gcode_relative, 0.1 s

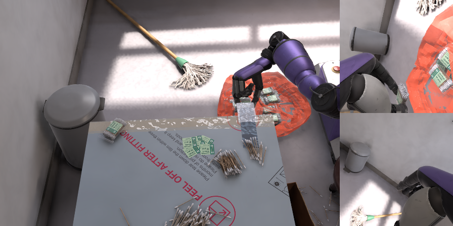R 760 -380 845, 0 0 -100, 100 0 0, 168, tips 26 -19 216, 37 182 218, 7 183 219, -22 184 213, -49 181 180. L 704 -41 145, 4 61 -80, -100 2 -3, 15, tips 26 -52 218, 27 -110 220, 11 -76 128, -17 -71 114, -37 -69 103. Camera 966 1268 1665, 6 -64 -77, -100 0 -7

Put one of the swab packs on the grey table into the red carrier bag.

T2 G91 G1 X-0.1 Y-0.3 Z-0.5 A0.0 B0.0 C0.0 S13.7
